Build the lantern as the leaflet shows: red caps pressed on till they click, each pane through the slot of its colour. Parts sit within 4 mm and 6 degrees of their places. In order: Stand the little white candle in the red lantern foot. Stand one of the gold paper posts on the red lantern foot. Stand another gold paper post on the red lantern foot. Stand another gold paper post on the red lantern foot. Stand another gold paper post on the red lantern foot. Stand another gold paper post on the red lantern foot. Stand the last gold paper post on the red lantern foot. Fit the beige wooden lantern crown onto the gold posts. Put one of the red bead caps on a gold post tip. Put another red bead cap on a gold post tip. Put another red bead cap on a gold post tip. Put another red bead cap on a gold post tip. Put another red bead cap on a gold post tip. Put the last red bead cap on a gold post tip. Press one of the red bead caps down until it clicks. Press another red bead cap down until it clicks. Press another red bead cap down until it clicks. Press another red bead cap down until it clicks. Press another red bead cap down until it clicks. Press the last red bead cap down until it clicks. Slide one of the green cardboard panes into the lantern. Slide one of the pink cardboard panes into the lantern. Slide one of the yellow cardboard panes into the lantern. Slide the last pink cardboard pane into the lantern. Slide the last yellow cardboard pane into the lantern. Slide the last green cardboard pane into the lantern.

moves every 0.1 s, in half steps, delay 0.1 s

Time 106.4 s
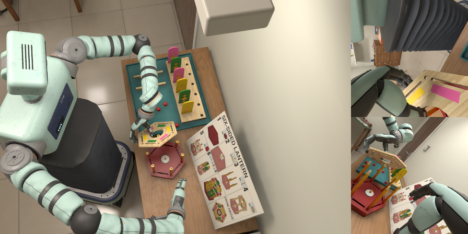C567 R510811303505595532528468590080t513490603i518589604m503590605e440743271 L473817361531581451593485532049t513493605i521432605m506431605e466787459

L498468501531496518500
L499472506531494518500
L500474512532494520500
L499478517532496520500
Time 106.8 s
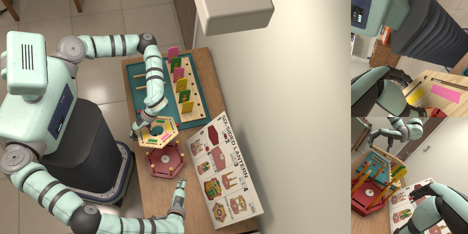C567 R510811303505595532528468590080t513490603i518589604m503590605e440743271 L473811363519594473594491533049t512493605i521432605m506431605e474774451

L499482520532496520500
L497486525531496518500t502482498m499509499
L495488541527496516500
L492488562520496513500
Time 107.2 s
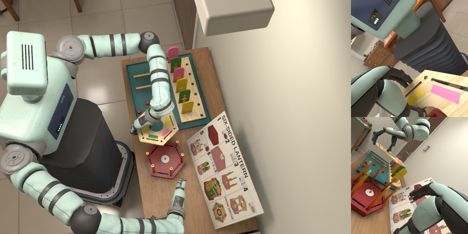C567 R510811303505595532528468590080t513490603i518589604m503590605e440743271 L473808369505600496594497535049t512493605i521432605m506431605e477765446

L488492581513498509500
L484496593
L484496598500500500500
L484498593
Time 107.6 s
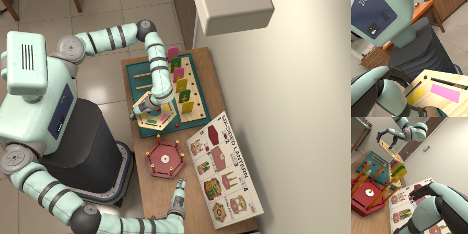C567 R510811303505595532528468590080t513490603i518589604m503590605e440743271 L470807387499600504593499536049t513493605i521432605m505431606e474761458

L485500574
L490498551
L493498526
L497498507
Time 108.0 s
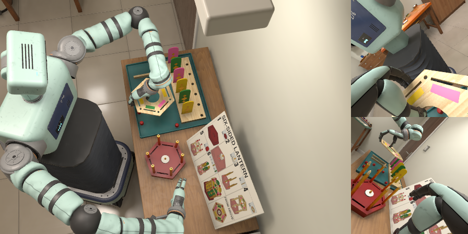C567 R510810303505595532528468590080t513490603i518589604m503590605e440743271 L468807401499600503593499536049t513493605i521432605m505432606e466759472

hold
hold
R484496515497500499500t500502501i500498501m500497500
R469496534496500500500t500508501i500492501m500492500
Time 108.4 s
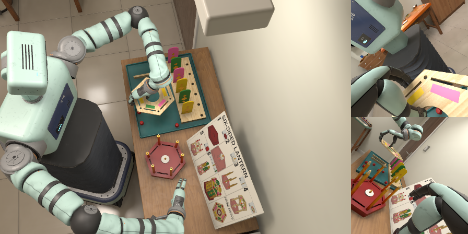C567 R510811303505595532528468590080t513490603i518589604m503590605e440743271 L468808401499600504593499536049t513493605i521432605m505432606e466758473

R454496558491498501500t500511501i500489501m500488500
R440496577485496503500t500512500i500488500m500488500
R434494585481496503500t500512500i500489500m500488500
R431494589479496501500t500512500i500489500m500488500
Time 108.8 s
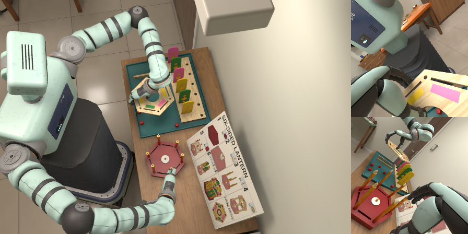C567 R499811317503597523527477593062t513502604i518576605m503577605e437733271 L468807401499600504593499536049t513493605i521432605m505432606e466758473

R433496588478494502500t500514500i500488500m500488500
R433498588479494504500t500513500i500489500m500488500
R435502587482496502500t500505500i500498500m500499500e510448572
R439506579484496501500t501517497i500490498m500494499
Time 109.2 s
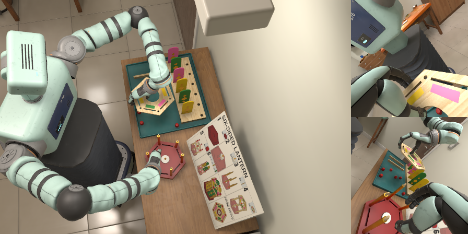C567 R485811336501600507524493597033t513517605i518562606m504562605e437719281 L468808402499600504593499536049t513493605i521432605m505432606e466758473

R454510558489498502500t500501500i500496500m500496500
R472512534494498502500t501508498i500493499m500495499
R485508514t502519493i499485496m500491497
Rt500497500i500501500m500500501
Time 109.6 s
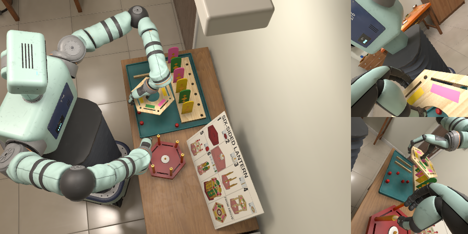C567 R477814347501600499522501597019t513525603i518556605m504558605e439713292 L468808402499600504593499536049t513493605i521432605m505432606e466758473

Rt499491502m500502501
hold
hold
hold
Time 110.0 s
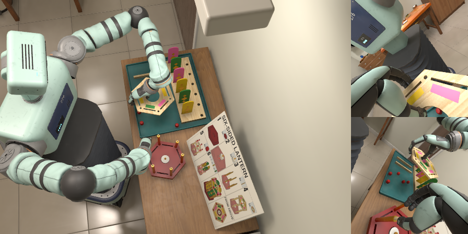C567 R476814347500600500522500598024t513521604i518557605m503558605e439714293 L468808402499600504593499536049t513493605i521432605m505432606e466758473

R498498497
hold
R498496497
hold
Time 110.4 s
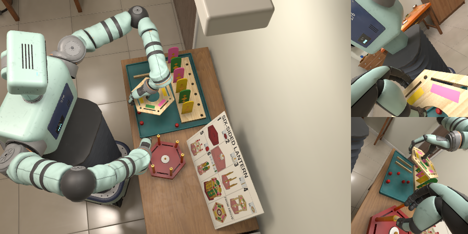C567 R476814347500600500522500598026t513520604i518558605m503559605e439714292 L468808402499600504593499536049t513493605i521432605m505432606e466758473

hold
R497498499
R497506499
R497520499
R500532500
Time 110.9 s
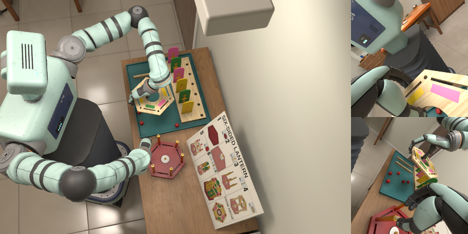C567 R476814347500600500522500598026t513520604i518558605m503559605e439714292 L468808402499600504593499536049t513493605i521432605m505432606e466758473

R499542498e521536503
R497544499e520538501
R497536499e516536495
R497522499e511524498
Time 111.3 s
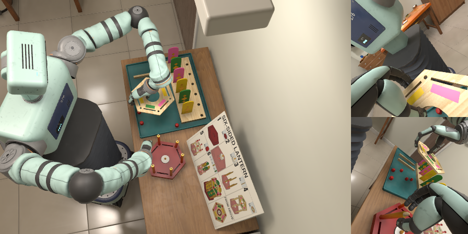C567 R477823347500600500522500598026t513520604i518558605m503559605e443721292 L468808402499600504593499536049t513493605i521432605m505432606e466759473

R497508499e504510500
Re503506501
Lt502482498
Rt500505500i500496500m500495500 L497496499
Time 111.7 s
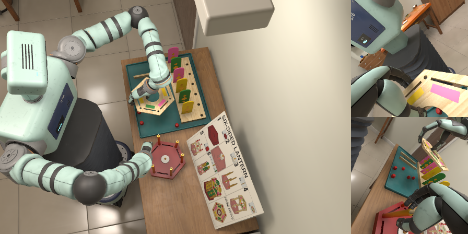C567 R477827347500600500522500598026t513520604i518558605m503559605e444725291 L468808402499600504593499536049t513493605i521432605m505432606e466759473

hold
Rt500505500i500496500m500495500
Rt500504500i500496500m500496500
Rt500503500m500497500
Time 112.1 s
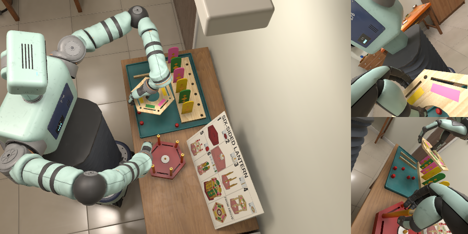C567 R477827347500600500522500598017t513524604i518554605m504554605e444725291 L468808402499600504593499536049t514493605i521432605m505432606e466758473

Rt500504499
Rt501516495i500490497m500494498
Rt500502500i500499500m500499500
R497498502t501510497i500493498m500496499
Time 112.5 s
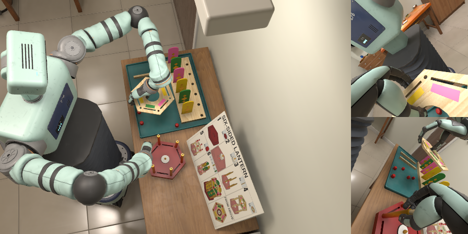C567 R477827347500600500522500598007t513530603i518550605m503550605e444724291 L468808402499600504593499536049t514493605i521432605m505432606e466758473

R495498510t502516493i499490496m500494497
R494498516t501513495i499492497m500495498
R493496519t500508497i499495498
R494498513t500504499i500497499m501496499
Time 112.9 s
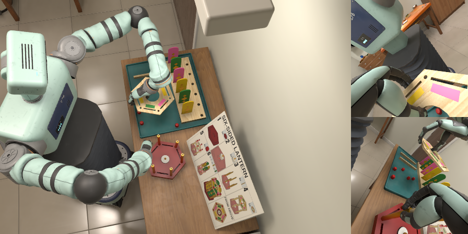C567 R476827349500600500522500598003t513533603i518547604m503550605e445725293 L468808402499600504593499536049t514493605i521432605m505432606e466758473

R496502505t500502500i500498500m501497499
Rt500501500i500499500m500499500
Rt500501500m499500500
Rt500500499i500501500m499501500
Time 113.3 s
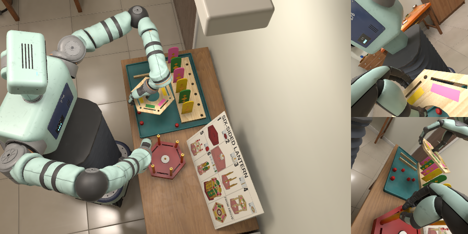C567 R476827351500600500522500598005t513531604i518548605m503550605e445725294 L468808402499600504593499536049t514493605i521432605m505432606e466758473

Rt500499499i500502499m500502499
Ri500503500m500503500
R497498499t500498500i500503500m500503500
Rt500494501i500506501m500505500
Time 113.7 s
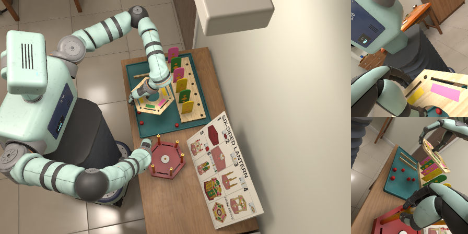C567 R476827351500600500522500598008t513530603i518550604m503552605e445725294 L468808402499600504593499536049t514493605i521432605m505432606e466758473

Rt500493501m501504500
Rt500494501i500504500
Rt500496501i500502500
R497488499t500496501i500503500m500502500
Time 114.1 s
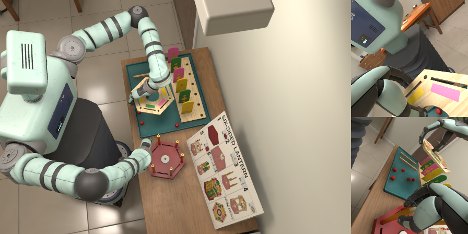C567 R476827351500600500522500598019t513524604i518555605m503557605e445725294 L468808402499600504593499536049t514493605i521432605m505432606e466758473

R497470499
R497456499 Lt500482498i498510499
R500446500
R517442504t500499500
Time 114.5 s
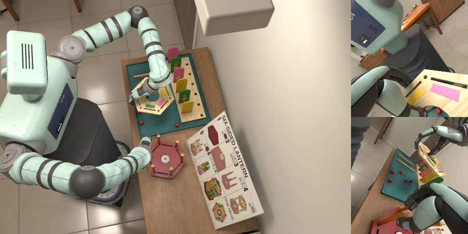C567 R476821351501600500522500597025t513521605i518558605m503558605e444720294 L468808402499600504593499536049t513493605i520432605m505432606e466758473

R543446511
R568456518
R587470525
R598486527
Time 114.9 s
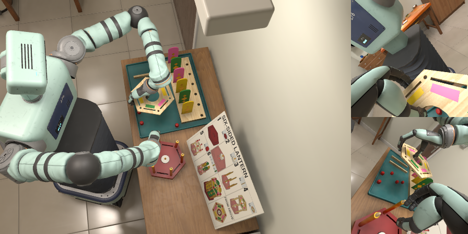C567 R488810354500600500522500598025t513520605i518558605m503558605e442713303 L468807402499600504593499536049t513493605i519432605m505432606e466758473

R598504527
R578516521
R546524513
R519522504
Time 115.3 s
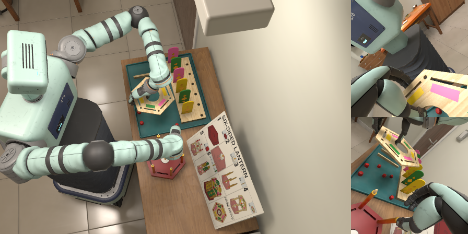C567 R507812360499600499522501598025t513520605i518558605m503559605e448724315 L468808402499600504593499536049t513493605i519432605m505432606e466758473

R504510500
hold
hold
hold
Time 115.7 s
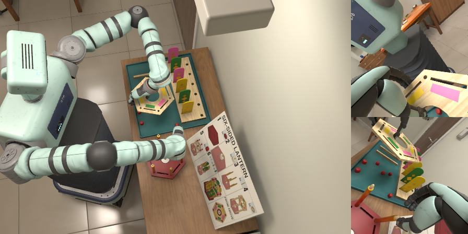C567 R508815360500600500522500598025t513520605i518558605m503559605e450729316 L468807402499600504593499536049t513493605i519432605m505432606e466758473

Lt499482498i500510499
hold
hold
hold
R498510497
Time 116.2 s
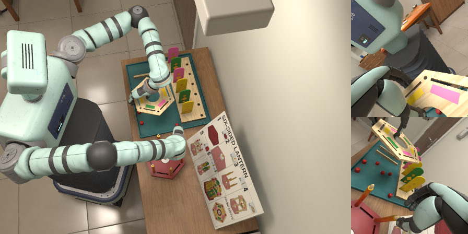C567 R509815360500600500522500598025t513520605i518558605m503559605e450729316 L468808402499600504593499536049t512493605i520432605m505432606e466758473

R498526497
R498538497
R497542499 Lt502482498
R497536499
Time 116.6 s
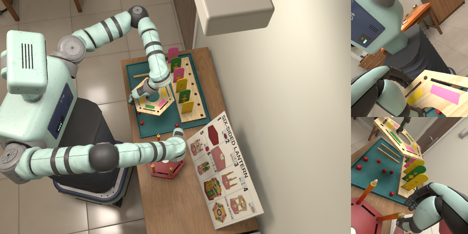C567 R509820360500600500522500598025t513520605i518558605m503559605e451733316 L468808402499600504593499536049t511493605i520432605m505431606e466758473

R496526498
R496514498
hold
hold
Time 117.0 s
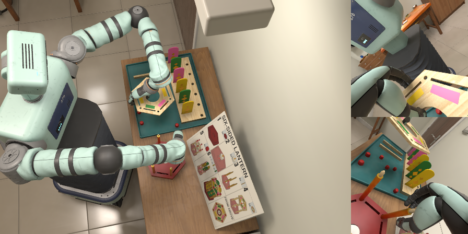C567 R509827360500600500522500598025t513520605i518558605m503559605e452738316 L468808402499600504593499536049t512493605i520432605m505432606e466758473

Rt500503500i500499500m500498500
Rt500505500i500496500m500495500
Rt500505500
Rt500505500i500496500m500495500
Ri500496500m500496500 Lt503481498
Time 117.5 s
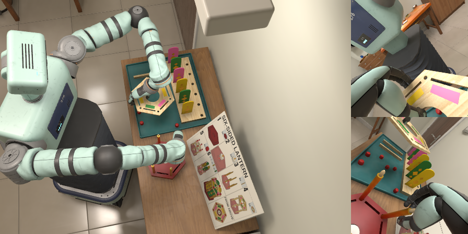C567 R509827360500600500522500598018t513524605i518555605m503555605e452738316 L468808402499600504593499536049t512493605i520432605m505432606e466758473

Rt500503499i500499500m500499500
Rt501515495i499491497m500495498
Rt500502500i500499500m500499500
Rt501510497i500493498m500496499
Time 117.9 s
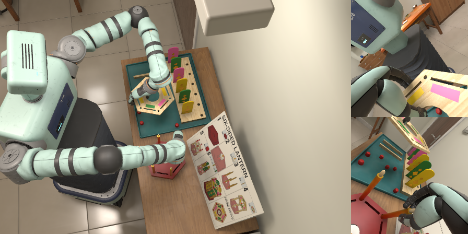C567 R509827360500600500522500598008t513530603i518551604m503551605e452738316 L468808402499600504593499536049t513493605i520432605m505432606e466758473

R493496504t502518492i500488495m501493497
R492498510t502518492i499489496
R490498511t501513495i499492497
R490498511t500509497i499494499m500495499
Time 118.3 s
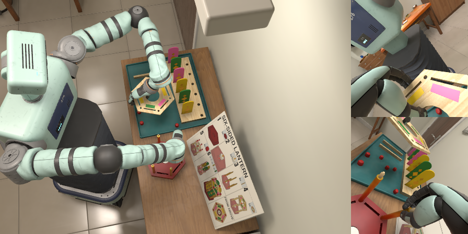C567 R508827361501600500522500597003t514534603i518548604m504550605e452738316 L468808402499600504593499536049t513493605i520432605m505432606e466758473

R493498507t500506498i500496499m500496499
R494500502t500504499i500498499m500498499
Rt500502499i500499499m500499499
Rt500500499i500501500m500501500
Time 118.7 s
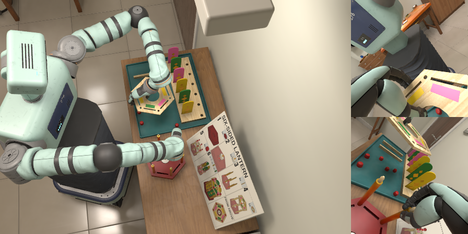C567 R507827363501600500522500598004t514533603i518548604m503550605e452737317 L468808402499600504593499536049t513493605i520432605m505432606e466758473

Rt500499500i500501500m500501500 Lt500481498m500508498
Rt500499500i500502500m500502500
Rt500498500i500503500m500503500
Rt500494500i500506500m501505500
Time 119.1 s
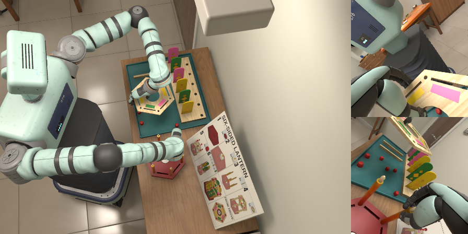C567 R507827363500600500522500598007t514531603i518550604m503552605e452737317 L468808402499600504593499536049t513493605i520432605m505432605e466758473

Rt499492501i500506501m500505500
Ri500504501m500503500
Rt499495501
R497494499t500496500i500502500m500502500
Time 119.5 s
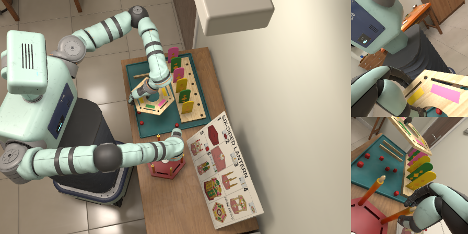C567 R507827363500600500522500598020t513524604i518556605m503557605e452737317 L468808402499600504593499536049t513493605i520432605m505432605e466758473

R497478499t500497500
R496462498
R497448495
R496442491503502501500
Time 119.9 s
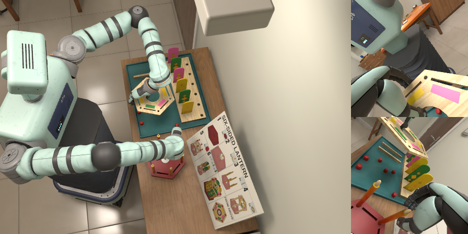C567 R507822363501600500522500598025t513521604i518558605m503559605e452734317 L468808402499600504593499536049t513493605i520432605m505432605e466758473

R494442466507502500500
R492448436509502499500
R495460411513502499500
R497472395516502499500
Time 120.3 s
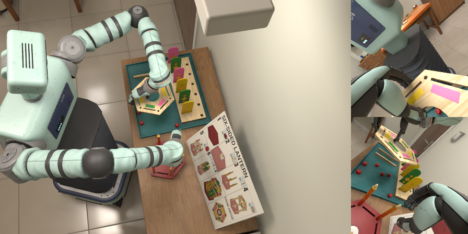C567 R507811354501600505524495597025t513521604i518558605m503559605e449725309 L468808402499600503593499536049t513493605i520432605m505432605e466758473

R500484388519504500500
R502492389519504500500
R505498390518504498500
R505504390518504498500
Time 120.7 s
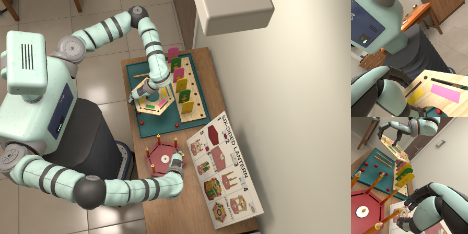C567 R508808330503598519526481595025t513521604i518558605m503559605e445727289 L468808402499600504593499536049t513493605i520432605m505432605e466758473

R506510391518502498500
R508510397515502497500
R506506420509502499500
R501502447504502500500
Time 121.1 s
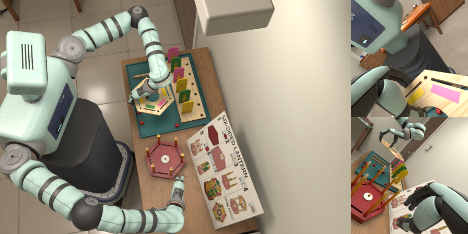C567 R510810307504595531528469591025t513521604i518558605m503559605e441738275 L468807402499600504593499536049t513493605i520432605m505432605e466758473

R498500478
R497498495
hold
hold
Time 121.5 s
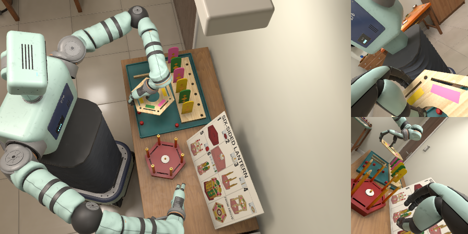C567 R510811302505595532528468590025t513521604i518558605m503559605e441742273 L468807402499600504593499536049t513493605i520432605m505432605e466758473

Lt502481498
hold
R498496504
hold
hold
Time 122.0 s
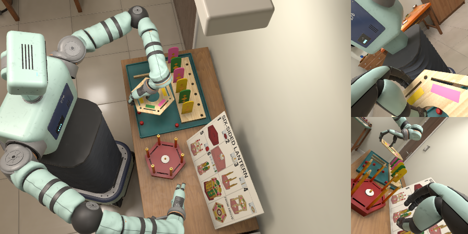C567 R510811302505595532528468590025t513521604i518558605m503559605e441742273 L468807402499600504593499536049t513493605i520432605m505432605e466758473

hold
L502496484
L506496465
L511494443
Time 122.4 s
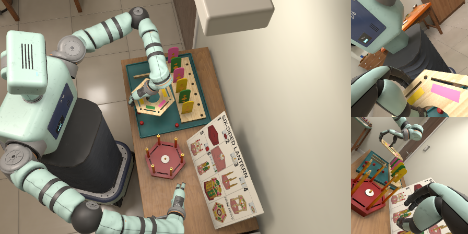C567 R510810303505595532528468590025t513521604i518558605m503559605e441742273 L468807399499600504593499536049t513493605i520432605m505432605e467759472

L515492426
L515492419
L514494418499498498500
L515496419
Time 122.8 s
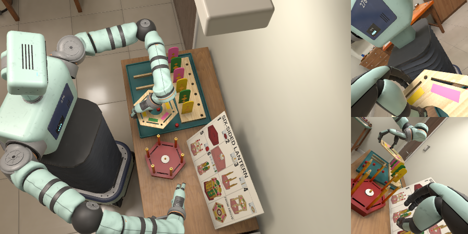C567 R510811302505595532528468590025t513521604i518558605m503559605e441742273 L472807383499600504593500536049t513493605i520432605m505432605e474761458

L515498419
L516502418
L517508420
L517512423
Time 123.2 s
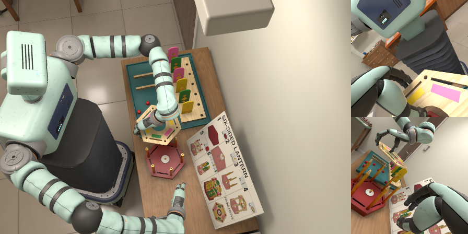C567 R510811302505595532528468590025t513521604i518558605m503559605e441742273 L476808365499600504593500536049t513493605i520432605m505432605e479762441

L517516423498498497500
L516522425
L516528433
L512530452
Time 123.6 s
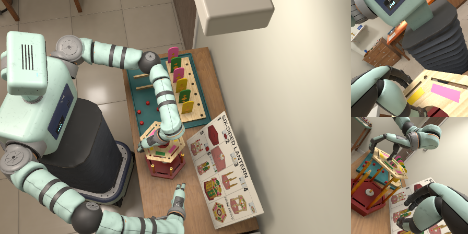C567 R510811302505595532528468590025t513521604i518558605m503559605e441742273 L480813348499600504593499537049t513493605i520432605m505432605e479765423

L506526472
R496496505 L502514489
hold
hold
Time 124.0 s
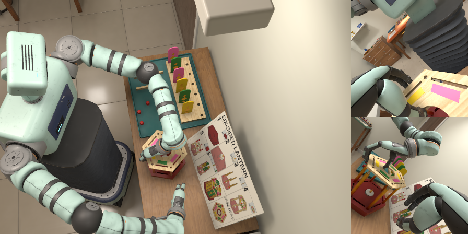C567 R510811302505595532528468590025t513521604i518558605m503559605e441742273 L482818342500600504593499537049t513493605i520432605m505432605e477769414

hold
hold
hold
L498500504497500499500
L499502506
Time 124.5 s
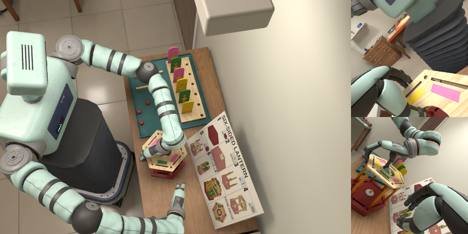C567 R510811302505595532528468590025t513521604i518558605m503559605e441742273 L482818342500600503593499537049t513493605i520432605m505432605e477769414

L499502506498500501500
L499502503
L498506501
L497508502
